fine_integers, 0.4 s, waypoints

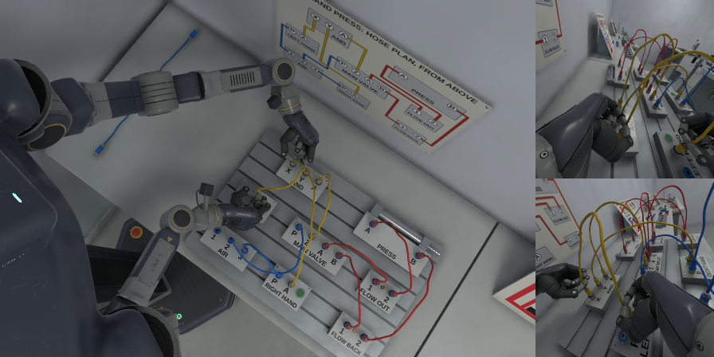R 374 -23 71, 69 36 -63, 47 -88 1, 0, tips 18 36 105, 20 48 105, 6 44 67, -10 41 60, -21 40 54. L 489 3 77, -60 -48 -64, -62 78 0, 0, tips 19 -38 106, 20 -51 108, 7 -45 64, -10 -43 56, -22 -42 51. Base. Camera 292 -204 1237, 10 17 -98, 87 -49 0
37419,-2288,7087,-25845,-6558,-12322,0,1845,3607,10477,2006,4756,10471,621,4401,6688,-979,4149,6012,-2142,4029,5440,48939,329,7740,7506,-21698,3551,0,1906,-3800,10618,1959,-5088,10808,679,-4493,6378,-1001,-4314,5607,-2178,-4152,5110,0,0,0

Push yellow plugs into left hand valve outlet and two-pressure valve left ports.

37542,-2068,5627,-25933,-6547,-12143,48,1826,4099,10480,2009,4517,10570,621,4401,6888,-987,4132,6044,-2109,4034,5453,48943,280,7716,7513,-21695,3541,18,1807,-4219,10467,2024,-4657,10554,681,-4492,6389,-1037,-4315,5515,-2135,-4149,5107,-9,-8,-1
